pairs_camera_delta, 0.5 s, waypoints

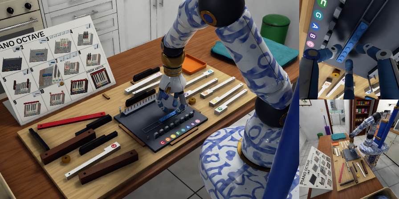R 83 29 1146, 4 80 60, -65 -44 62, 33, tips 0 -24 146, 21 12 147, -21 12 146. Base. Camera 765, -2 -81 -59

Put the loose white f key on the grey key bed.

position x=+97 y=-38 z=+18 rotation rx=-0.5 ry=-1.2 rz=+0.1 grip=-6 thumb thumb_x=+0 thumb_y=+4 thumb_z=+0 index index_x=-5 index_y=-3 index_z=-1 middle middle_x=+3 middle_y=-2 middle_z=+0 | base forward=+0 left=+0 turn_left=+0.0
